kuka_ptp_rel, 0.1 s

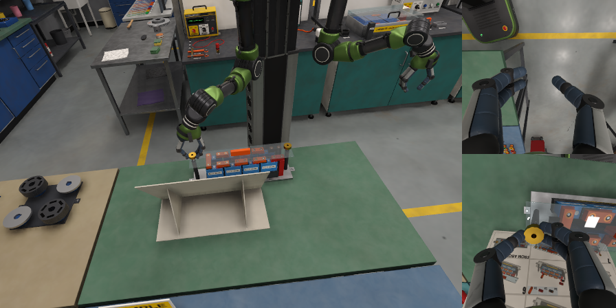R joints 48 -14 113 -29 -71 -132, 274 -506 158, 0 0 -100, 5 100 0, 21, tips 0 -29 145, 12 9 146, -12 10 146. L joints 32 -12 130 -24 -86 -146, 343 438 268, 1 1 -100, 32 95 1, 41, tips 0 30 145, 12 -28 146, -12 -29 146. Torso joints 813. Base. Camera 1054 -543 859, -71 17 -69, 30 95 -7

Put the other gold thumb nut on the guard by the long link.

R: PTP_REL {A1 0.01, A2 -0.02, A3 -0.33, A4 -0.05, A5 0.31, A6 0.17}
R: GRIP(6.3)
L: GRIP(41.2)
